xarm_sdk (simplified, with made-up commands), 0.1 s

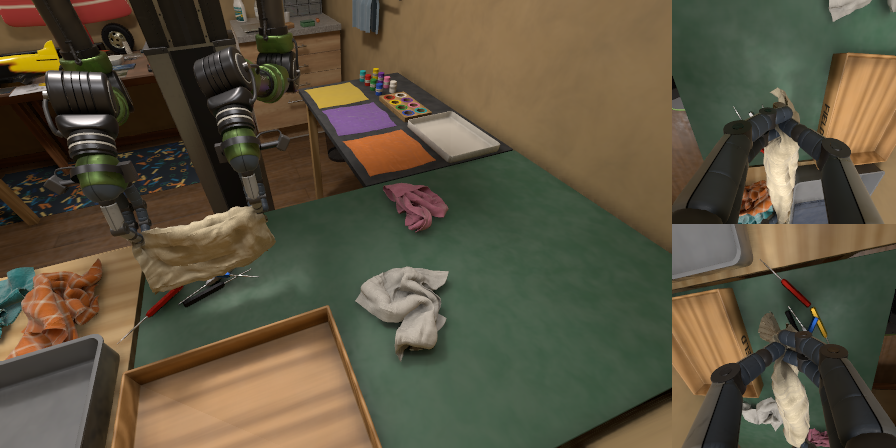R 501 -148 214, 16 0 -99, -99 6 -16, 0, tips 0 -7 144, 12 3 146, -12 3 146. L 505 71 215, 16 0 -99, 99 -4 16, 0, tips 0 3 145, 12 0 146, -12 -7 148. Base. Camera 986 84 600, -69 21 -70, 32 95 -4
right.set_servo_cartesian([500.8, -148.3, 214.4, -170.7, 0.3, -93.4])
right.set_gripper_position(0)
right.move_thumb(0.0, -7.1, 144.2)
right.move_index(11.5, 2.7, 146.5)
right.move_middle(-11.5, 3.4, 145.9)
left.set_servo_cartesian([505.2, 71.3, 215.3, 170.7, -0.2, 87.5])
left.set_gripper_position(0)
left.move_thumb(0.0, 2.5, 144.5)
left.move_index(11.5, 0.5, 146.0)
left.move_middle(-11.5, -7.0, 148.2)
base.move(0.0, 0.0, 0.0)

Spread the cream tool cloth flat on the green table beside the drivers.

right.set_servo_cartesian([532.7, -145.2, 230.7, -167.3, 0.6, -93.3])
right.move_thumb(0.0, 18.4, 128.7)
right.move_index(11.5, -18.3, 134.3)
right.move_middle(-11.5, -17.0, 135.1)
left.set_servo_cartesian([537.0, 73.3, 231.7, 167.3, -0.4, 87.5])
left.move_thumb(0.0, -22.6, 128.8)
left.move_index(11.5, 19.3, 134.8)
left.move_middle(-11.5, 19.4, 134.3)
base.move(0.0, -0.3, 0.0)
